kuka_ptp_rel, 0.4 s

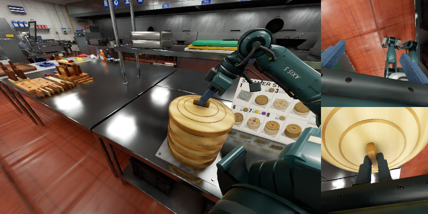R joints 118 98 -83 126 -72 96 3, 325 -370 1070, 35 20 -92, -50 86 0, 14. L joints -4 136 19 85 136 -103 10, 372 403 1208, 0 0 -100, 0 -100 0, 110. Torso joints 337. Base. Head -32 34. Camera 105 -47 1284, 70 -44 -56, -53 -85 0

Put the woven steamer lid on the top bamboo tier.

R: PTP_REL {A1 3.59, A2 1.88, A3 -6.22, A4 1.50, A5 -2.06, A6 -2.06, A7 -0.37}
R: GRIP(0.0)
L: PTP_REL {A1 -0.01, A2 0.03, A3 0.02, A4 -0.07, A5 0.02, A6 -0.05, A7 -0.03}
